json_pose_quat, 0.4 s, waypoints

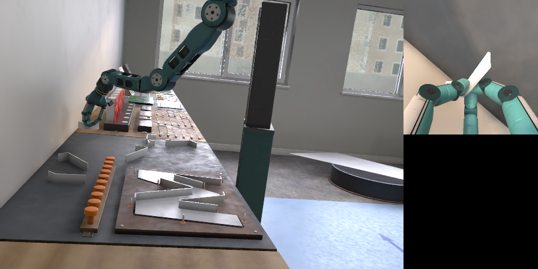R 628 -178 84, 25 17 -95, -57 82 0, 0, tips 0 -10 152, 5 3 150, -6 4 149. Base. Camera -44 1504 422, 9 -98 -19, -99 -11 11
{"arm": {"position": [0.628, -0.178, 0.084], "rotation": [0.144, -0.296, 0.943, 0.043], "gripper": 0.000, "thumb": [0.000, -0.010, 0.152], "index": [0.005, 0.003, 0.150], "middle": [-0.006, 0.004, 0.149]}, "base": [0.000, 0.000, 0.000]}

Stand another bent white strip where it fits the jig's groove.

{"arm": {"position": [0.602, -0.102, 0.090], "rotation": [0.139, -0.381, 0.912, 0.056], "gripper": 0.044, "thumb": [0.000, 0.027, 0.122], "index": [-0.027, -0.021, 0.115], "middle": [0.023, -0.018, 0.120]}}
